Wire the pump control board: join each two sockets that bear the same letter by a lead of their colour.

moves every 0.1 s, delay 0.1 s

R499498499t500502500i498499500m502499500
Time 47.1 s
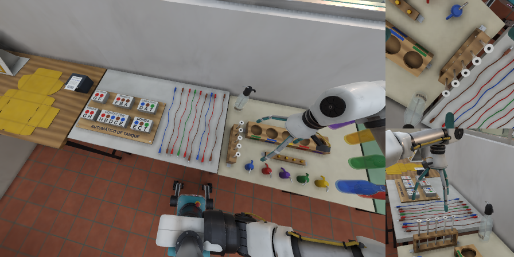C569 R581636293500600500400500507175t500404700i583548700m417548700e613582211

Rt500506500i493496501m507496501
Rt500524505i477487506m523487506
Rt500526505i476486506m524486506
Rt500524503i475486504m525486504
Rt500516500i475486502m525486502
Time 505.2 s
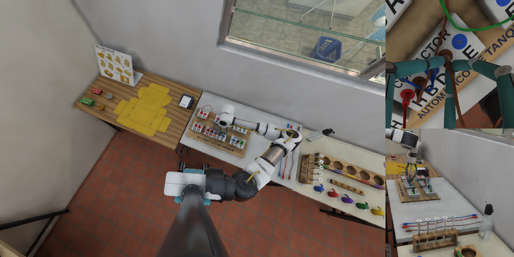C568 R555767347501599485487485402007t500485701i505506700m495504700e624671303

R499498496512499501500
R499498497508499500500t500502501i499496500
Rt500503501i498495500
Ri497494499m502496499
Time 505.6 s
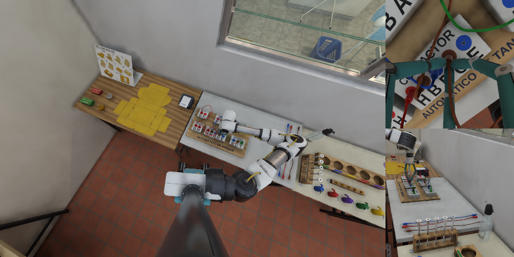C568 R555767347500600499487499401004t500488700i506505700m496501699e628672297

Rt500505499i496494498
Rt500505498m502497499
Rt500504498i497495498
hold
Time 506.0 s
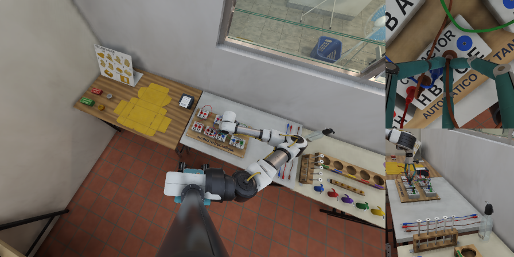C568 R555767347500600500488500401003t500487701i506503700m496499699e628672297

hold
Rt500507498i499501499
Rt500508497i498502498
Rt500508497
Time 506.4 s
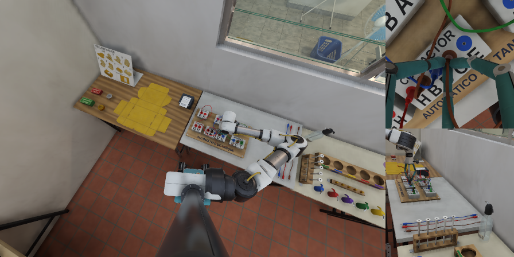C568 R555767347500600500488500401003t500487700i506503700m496499699e628672297

Rt500508498i497499499
Rt500506499i496497500
Ri499495500
hold
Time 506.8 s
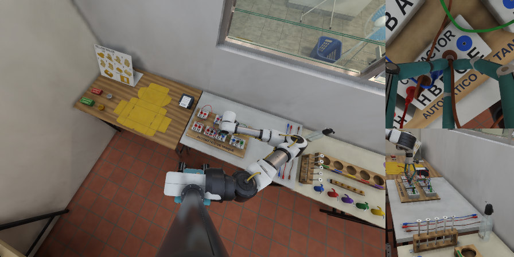C568 R555767347500600500488500401002t500492699i507507700m496500699e628672297

Rt500506499i498496499
Ri497494498
Rt500507498i496492498
Rt500508497i496491498
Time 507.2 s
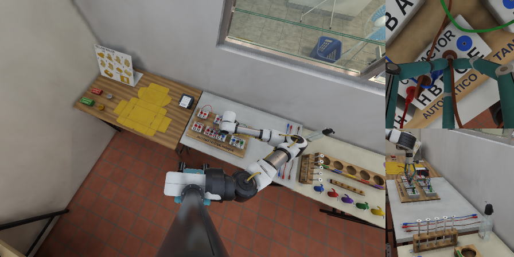C568 R555767347500600500488500401002t500491700i507506700m496500699e628672297

Ri496491497
hold
hold
hold
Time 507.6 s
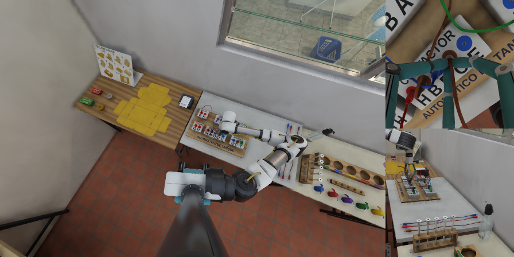C568 R555767347500600500488500401002t500491700i508504700m496500699e628672297

hold
R497502499
R496505498
R496508498
